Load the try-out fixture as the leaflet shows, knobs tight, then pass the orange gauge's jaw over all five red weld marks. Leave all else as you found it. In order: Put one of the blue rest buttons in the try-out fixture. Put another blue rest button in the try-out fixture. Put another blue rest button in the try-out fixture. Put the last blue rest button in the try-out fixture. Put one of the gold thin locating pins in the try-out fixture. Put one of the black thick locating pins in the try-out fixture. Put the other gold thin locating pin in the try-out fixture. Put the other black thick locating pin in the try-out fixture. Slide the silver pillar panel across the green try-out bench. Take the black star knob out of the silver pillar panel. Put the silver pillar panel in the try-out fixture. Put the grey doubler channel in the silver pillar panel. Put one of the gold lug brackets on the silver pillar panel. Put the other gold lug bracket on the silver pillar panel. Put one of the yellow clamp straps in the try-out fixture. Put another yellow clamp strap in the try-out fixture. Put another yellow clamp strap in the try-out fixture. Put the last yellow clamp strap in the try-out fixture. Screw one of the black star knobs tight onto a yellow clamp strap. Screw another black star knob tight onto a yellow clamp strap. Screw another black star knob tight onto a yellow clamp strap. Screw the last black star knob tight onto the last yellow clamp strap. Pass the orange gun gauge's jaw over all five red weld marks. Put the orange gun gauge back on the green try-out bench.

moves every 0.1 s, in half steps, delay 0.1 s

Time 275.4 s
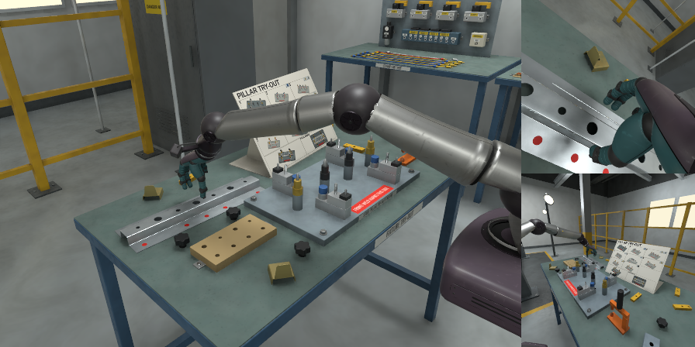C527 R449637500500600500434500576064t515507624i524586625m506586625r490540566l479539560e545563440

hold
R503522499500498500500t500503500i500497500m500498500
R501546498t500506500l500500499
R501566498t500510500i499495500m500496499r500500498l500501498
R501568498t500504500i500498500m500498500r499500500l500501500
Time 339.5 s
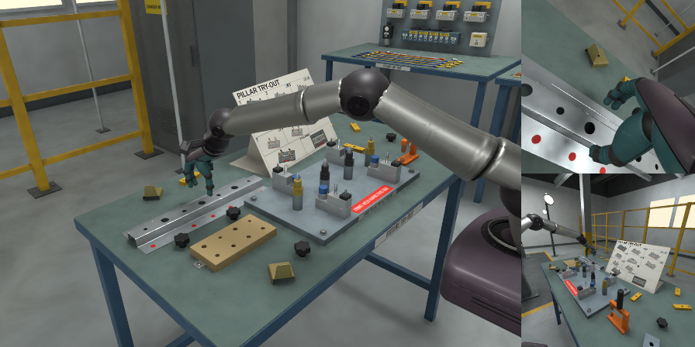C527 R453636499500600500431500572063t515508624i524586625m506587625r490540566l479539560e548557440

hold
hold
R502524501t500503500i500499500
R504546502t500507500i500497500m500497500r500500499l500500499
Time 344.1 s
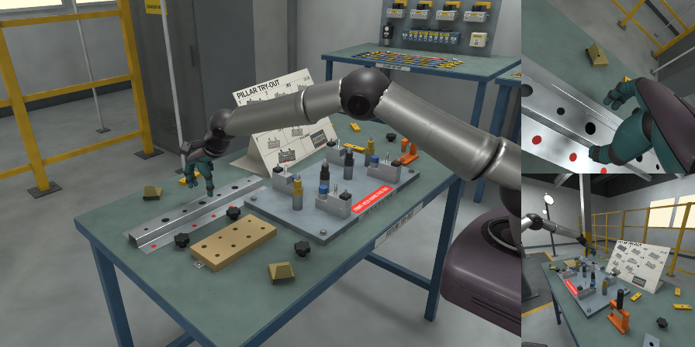C527 R453636499500600500431500572064t515507625i524586626m506586625r490540566l479539559e548556439

R503500499
hold
hold
R502522501t500502500m500499500
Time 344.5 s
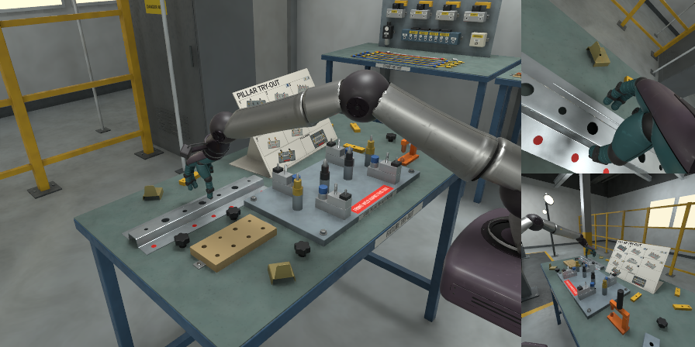C527 R453637499500600500431500572064t515507625i524586626m506586625r490540566l479539559e548557439

R502546501500498500500t500511500i499495500m500494500r500500499l500500499
R502566501t500503500i500499500m500498500r499500500l500499500
R503568499t500512499i500493500m500493499r500500498l500500498
R504552500500500500500t500503500i500496500m500495500r500500501l500500501
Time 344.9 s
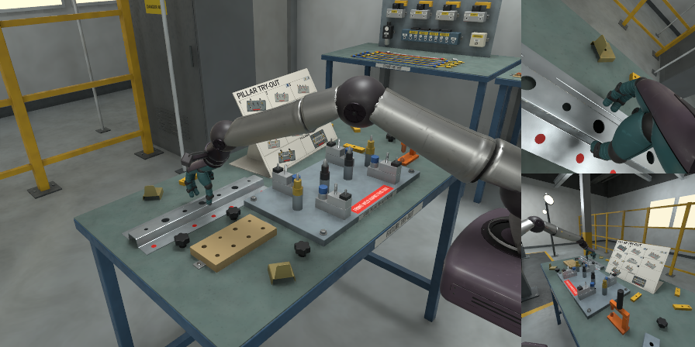C527 R453645500500600500430500572053t515514625i524583626m506582625r490540565l479539559e546561440

R504532500t500503500i500496500
Rt500498500i500495500m500496501
Ri500495500m500495500
R503500499i500494500m500495500
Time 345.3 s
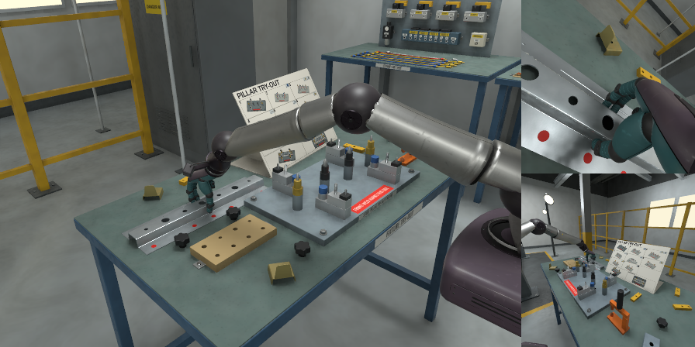C527 R453649500500600500430500572045t515516625i524576626m506576626r490540566l479539560e546563440

Ri500494500m500499500
Rt500509499i500495499m500496499r500500499l500500499
Rt501521496i499490498m500490497r500500497l500500497
Rt502531492i498485496m499485495l501500497
Rt503530492i498484496m499485495r500500497
Rt503531491i498482495m499483494r500500497l501501498
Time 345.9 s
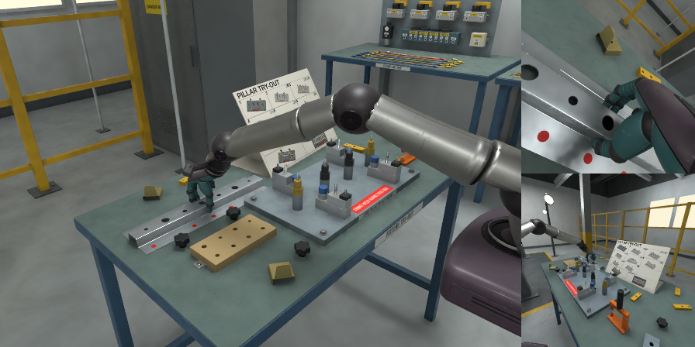C527 R453649500500600500430500572040t515519624i523574625m506574625r490540563l479539557e546563440

Rl501500498
Rm500483495r500500497l500500498
Ri499482496l500500498
Rr500501497l500500498
R503496499
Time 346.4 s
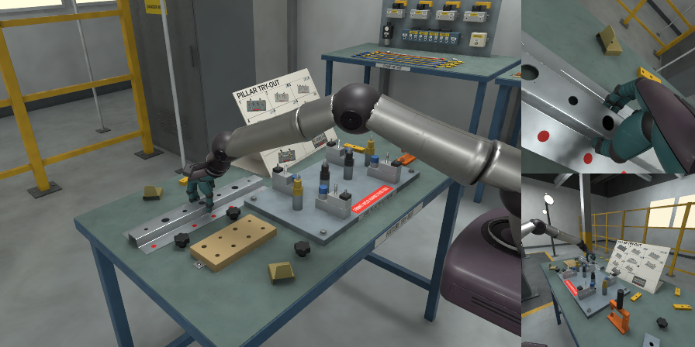C527 R453649500500600500430500572040t515519624i524574625m506574625r490540559l479540554e546563440

R503488499r500501498l500501498
R503464499
R504430500
R506382501r500501499l500501499
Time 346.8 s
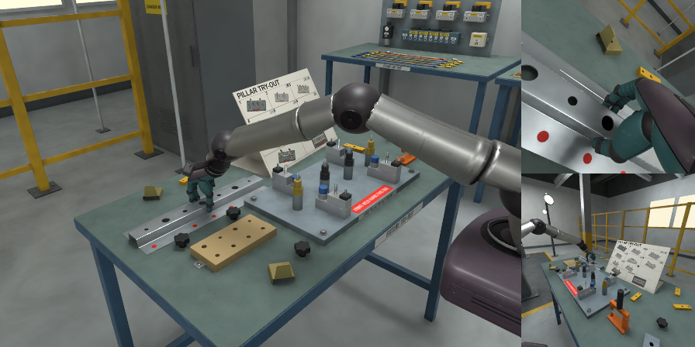C527 R454648499501600500430501572039t515519624i524573626m507573626r490541557l478541552e546561440

R512340502
R525342505t502520493i499489497m500489497r499501499
R533356507t500508498i499493499m500493499r499501499
R536386509t498485508i501504503m500504505r500498510l501498509
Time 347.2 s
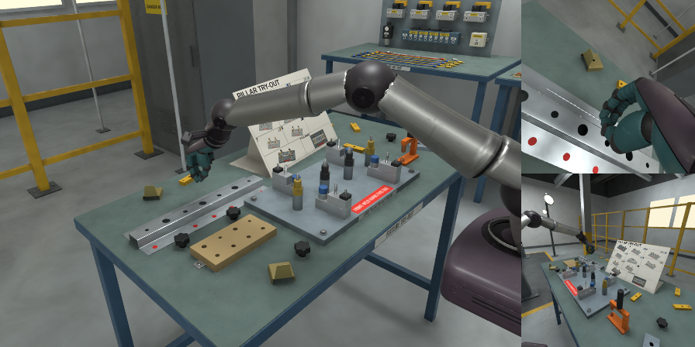C527 R456623500500600500430500572000t517548617i523557622m506554620r490542556l478542551e552550439

R529428505t498486508i501503503m500503505
Rt498491506i501501502m500501504
Rt499502502i500497501m500497501
Rt500506500i500495500m500495500
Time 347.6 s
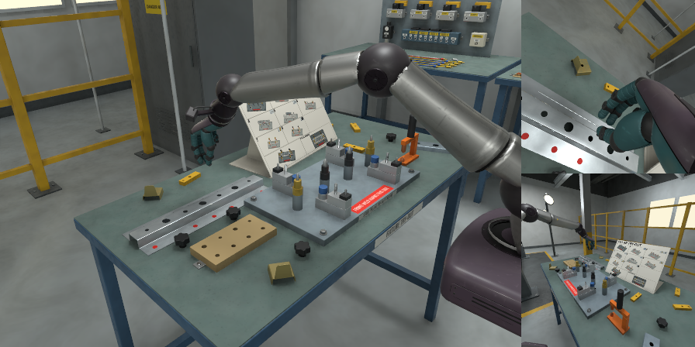C527 R459615501500600500430500572005t515537625i524558626m506556626r490540566l479539560e555544439

Rm500497500
R501512498t500486500i500512500m500514500
R495536497t500476500i500522500m500523500
R487568495t500469500i500526500m500526500
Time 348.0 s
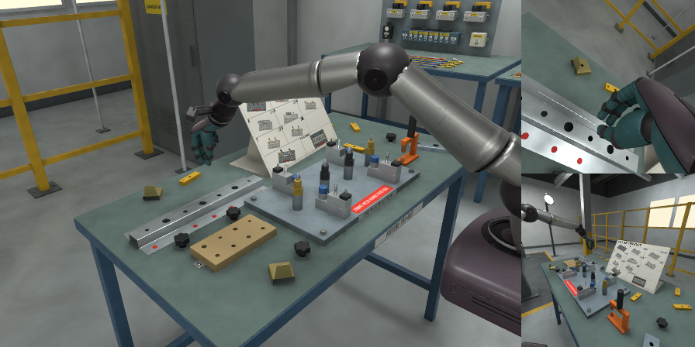C527 R459616501500600500430500572023t515528625i524567626m506567626r490540566l479539560e555545439

R479596493500498500500i500519500m500519500
R478606490
R480598491m500505499
R486570492
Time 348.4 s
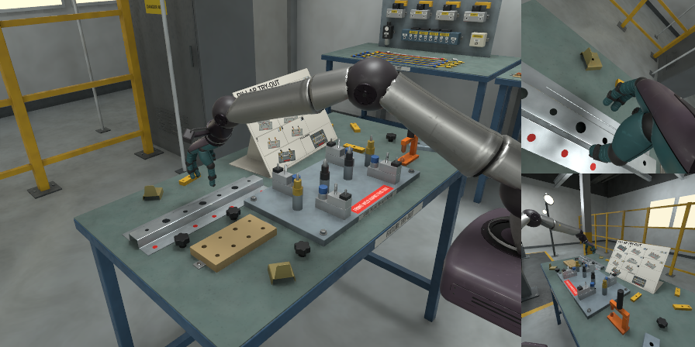C527 R455632499501600500430501571063t515507625i524586626m506585625r490540566l479539560e550553440

R493538496m500501500
hold
hold
hold
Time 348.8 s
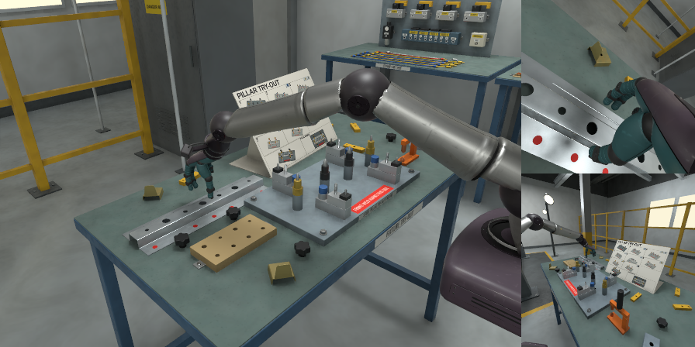C527 R454637499500600500430500571064t515507625i524586626m506587625r490540566l479539560e548556440

hold
R503524499t500504500i500497500m500496500
R503548499499498502500t500506500i500498500r500500499l500500499
R503568499t500503500i500498500
R503568499t500505499i500497499m500496499
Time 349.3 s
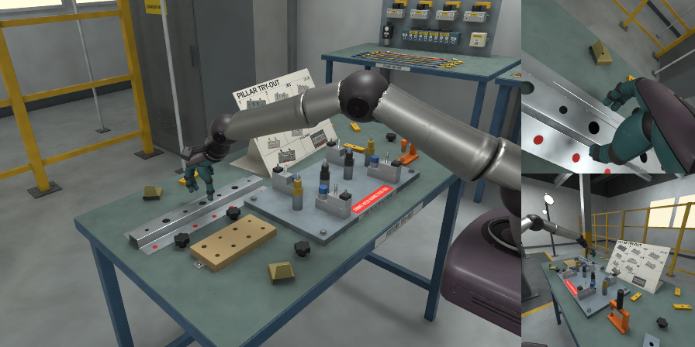C527 R454641499500600500429500571057t515511625i524584626m506583625r490540566l479539560e547559440

R504550500t501515498i499491499m500492498r500501498l500500498
R503530499t500504500i500495500m500495500r500500501l500500501
Rt500503500i500496500m500496501r500500501
Rt499497500i500496500m500501501
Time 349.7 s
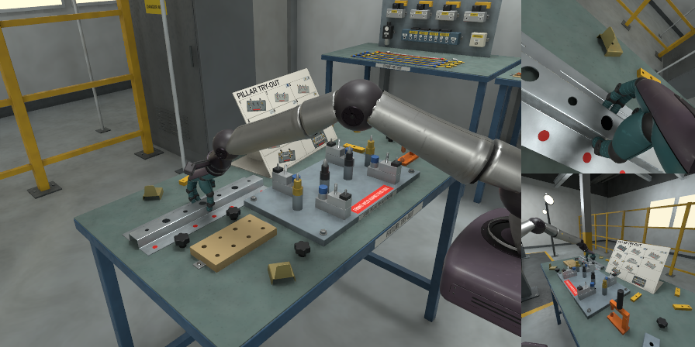C527 R454649499500600500429500571044t515518624i523577625m506577625r490540565l479539559e546562441

hold
Rt500507499i500497500m500496499l500500499
Rt501520497i499492499m500490498r500500497l500500497
Rt503530492i499486497m500485496l501500497
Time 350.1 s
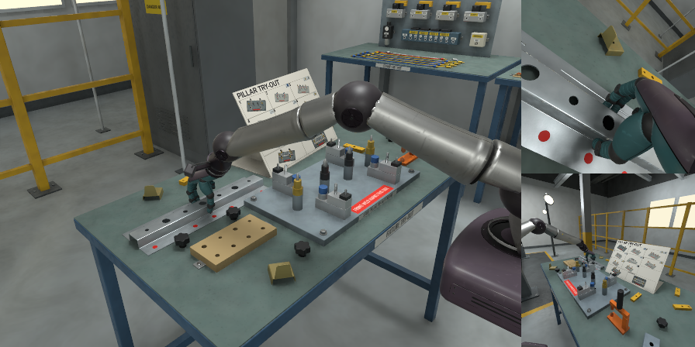C527 R454649499500600500429500571042t515519624i523576625m506576625r490540565l478539559e546562441

Rt503530492i499485497r500500497
Rt503530491i499483496m499484495r500500497l501501498
Rl500500498
Rr500500497l500500498
Rr500500497l500500498
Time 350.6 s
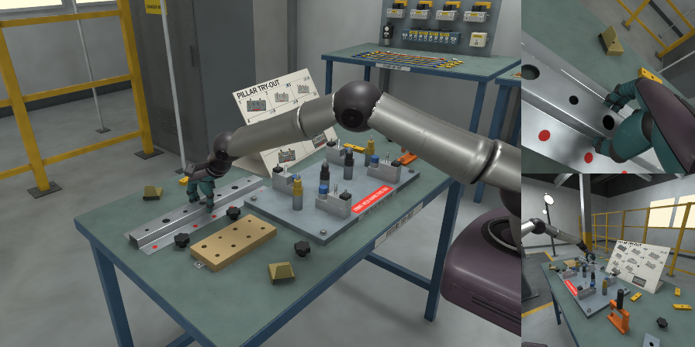C527 R454649499500600500429500571040t515520624i524575625m506575625r490540561l479540555e546562441

hold
Rr500501497l500501498
R503496499
R503488499
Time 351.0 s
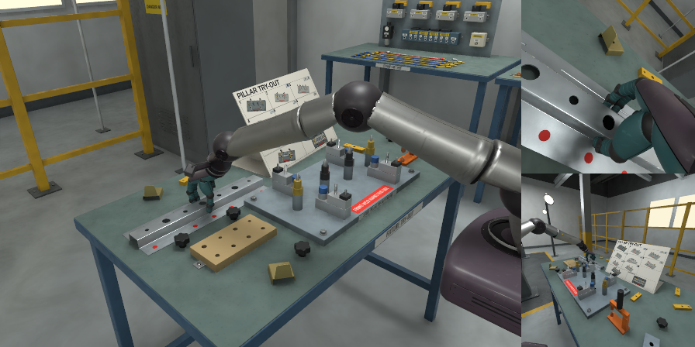C527 R454649499500600500429500571040t515520624i524575625m506575625r490541557l479541553e546562441

R504464500r499501499l500501498
R504430500
R508382502
R512344502t502530491i498485497r500502499
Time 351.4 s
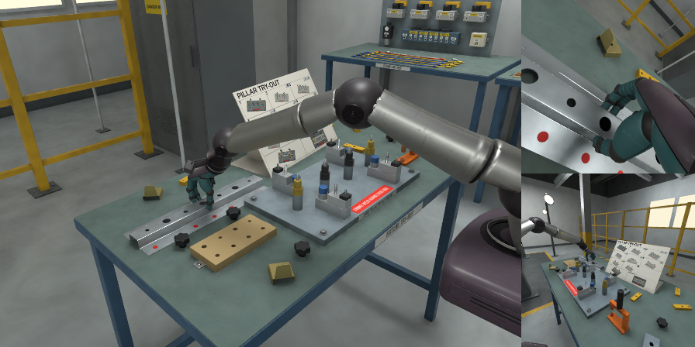C527 R454641499499600500429499570010t517539620i523563623m505564622r490542556l478542551e548557440

R523348504t501515495i499491499m500491498
R530358507i500494500m500493500
R535388508t498484508i502504503m501504505r500497510l501497509
R528432506t498485508i501503503m501504505
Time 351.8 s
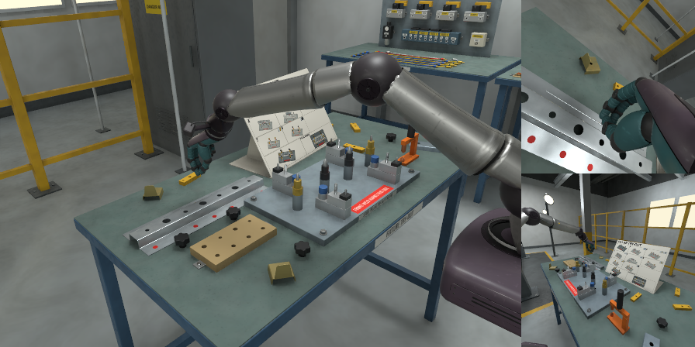C527 R457619500499600500429500571000t517547618i523559624m506557622r490542558l479540553e554546439

R517468502t498489506i501501502m501501503
Rt499500502i500496500m500497501
Rt500504501i500494500m500495500
Rt500505500i500495500m500495500
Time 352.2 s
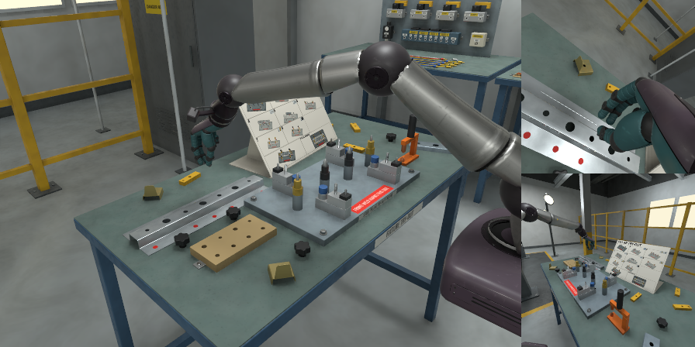C527 R459615500500600500429500571005t515538624i524558625m506557625r490540566l479539560e556544439

Rt500505500i500495500m500495500
R503508499t500489500i500509500m500510500
R496528498t500477500i500521500m500523500
R490556497t501472500i501526500m500529500
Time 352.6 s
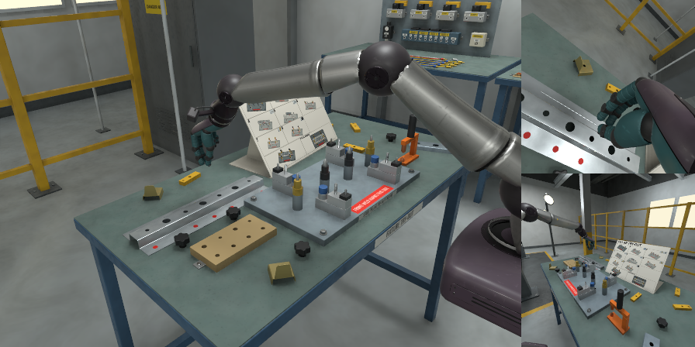C527 R459616500500600500429500571019t515530625i524564626m506565625r490540566l479539560e556544439

R482586495t500477500i500519500m500522500
R478602495i500513500
R479600493
R484578496
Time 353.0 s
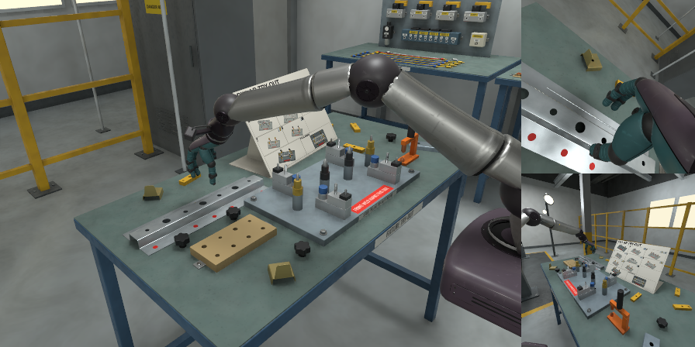C527 R455631499500600500429500570063t515508625i524586626m507586625r490540566l479539560e551552440

R493548496
hold
hold
hold
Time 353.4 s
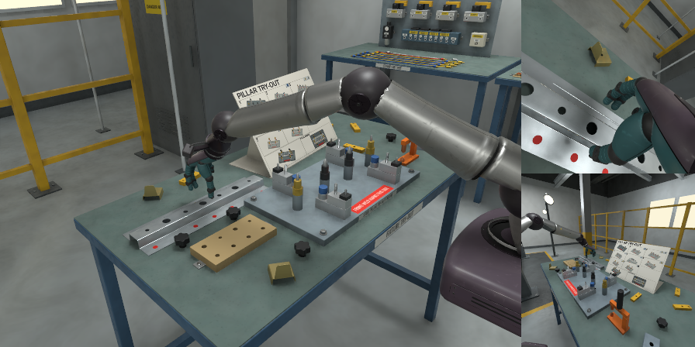C527 R454637499500600500429500571064t515507625i524586626m507587625r490540566l479539560e549555440

hold
R501522498t500502500i500499500m500496500
R501546498501502498500t500503500i500497500
R501566498
R502568501i499500500
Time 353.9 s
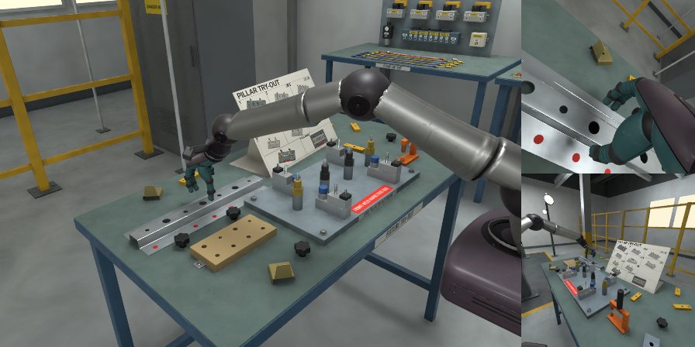C527 R454641499500600500429500571060t515509625i524585626m507583625r490540566l479539560e547559440

R504550502t501512499i499495500m500493499r500501498l500501498
R504530502t500503500i500496500m500495500r500500501l500501500
Rt500503499m500495500r500500501
Rt500503500i500495500m500496501l500500501
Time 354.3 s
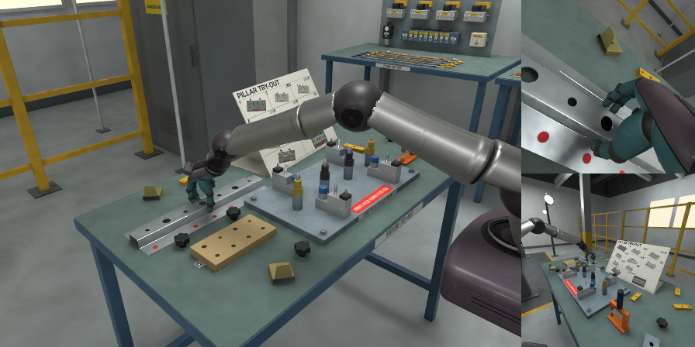C527 R454649499501600500430500571048t515516625i524580626m506578625r490540566l479540559e546562440

Rt500504500i500494499m500495500
Rt500504500i500494499m500499500
Rt500499500i500494500
Rt500509499i500496500m500494499r500500499
Rt501521495i499491498m499488496r500500497l501500498
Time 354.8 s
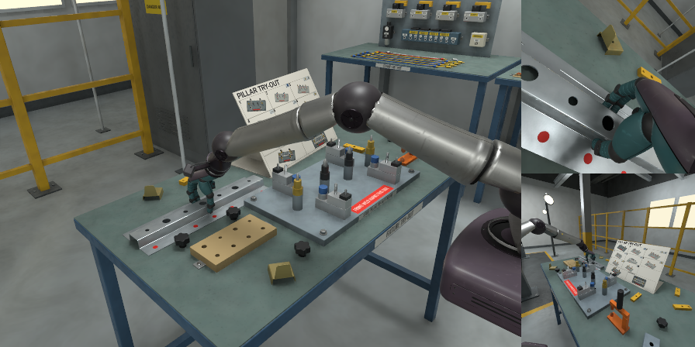C527 R454649499500600500430500571043t515517624i524575626m507575626r490540566l478539560e546562440

Rt503532491i498485497m499484495
Ri498485497r500500497l501500497
Rt503531491i498484497m500483495r500500497
Ri499484496r500500497l500500498
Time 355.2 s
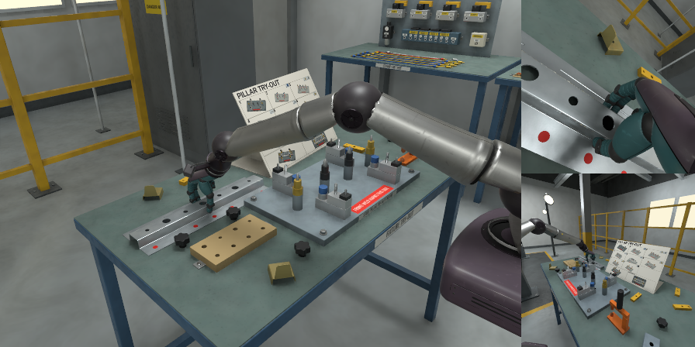C527 R454649499501600500430500571040t515519624i523574626m506574625r490540562l479540556e546562440

Rr500500497l500500498
hold
R503496499r500501497l500501498
R503488499
R503464499r500501498l500501498
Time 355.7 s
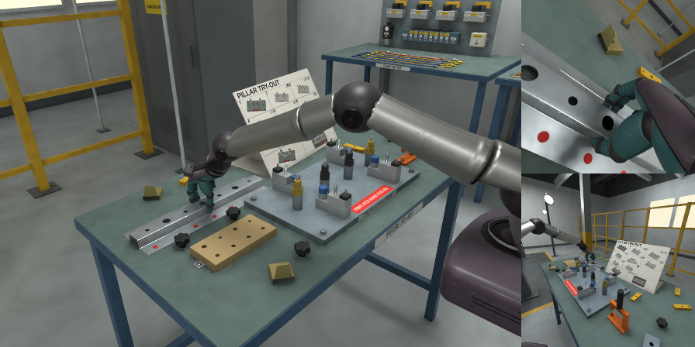C527 R454649499501600500430500571040t515519624i524574625m507574625r490540559l479540554e546562440

R505432498
R507382499
R512344502t503532490r500501499l500501499
R523346504t501516494i499490498m499490497
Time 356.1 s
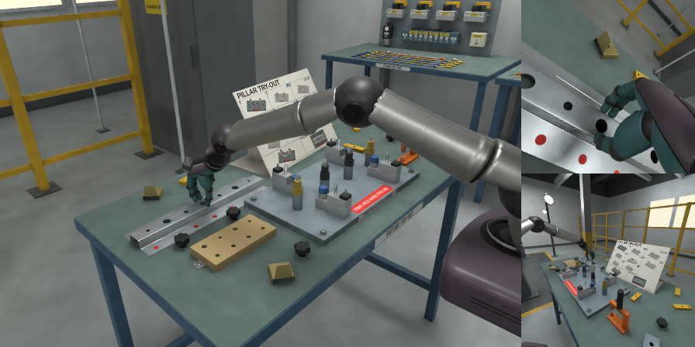C527 R454638499500600500430500571001t517544618i523560622m506560621r490541557l478541552e549554439

R530358507t500507499i499492499m499493499r499501499l500501499
R533388507t497483509i501505504m500504505r500499509l501497508
R528430504t498485508i501503503m501504505r500498510
Rt498491506i501500502m501502504
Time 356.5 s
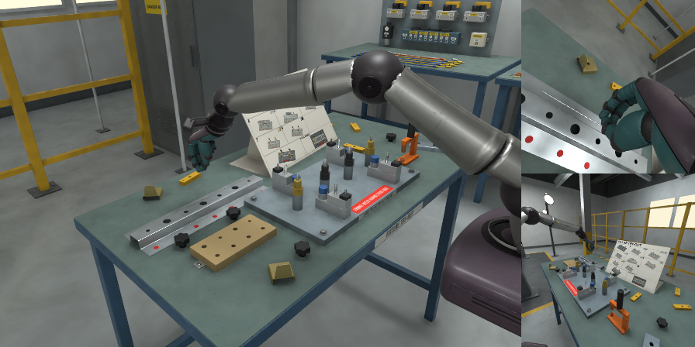C527 R458617500500600500430500571002t516542621i523560625m506557623r490540561l479539556e555545438

Rt500502501i501496500m500497501l500500502
Rt500505500i500494500m500495500
Rt500502500i500498500m500499500
R501514498t500483500i500514500m500515500
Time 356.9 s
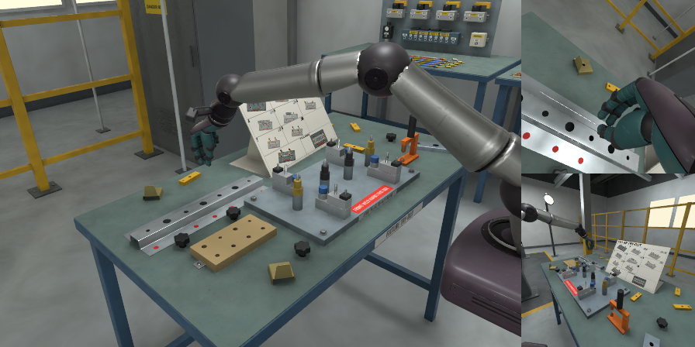C527 R459615500501600500430500571001t515540624i524556626m506555625r490540566l479539560e556544438

R495536497t500473500i500525500m500523500
R487570495500498500500t500471500m500526500
R481596494i500517500m500518500
R479604493
